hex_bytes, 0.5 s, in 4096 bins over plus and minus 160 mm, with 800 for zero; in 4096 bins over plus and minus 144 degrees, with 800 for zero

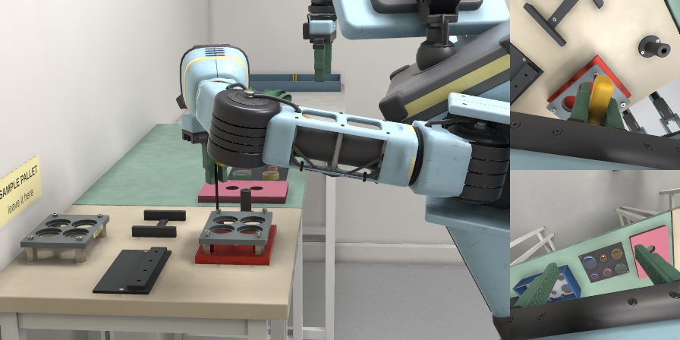R 152 264 1806, 0 100 0, -22 0 -98, 110. L -78 394 1405, 0 100 0, 87 0 50, 15. Base. Camera 511, 0 26 96, 100 2 0

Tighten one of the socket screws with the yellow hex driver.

8008008008008008000007FE7FC7EE80180148EFF1800800800
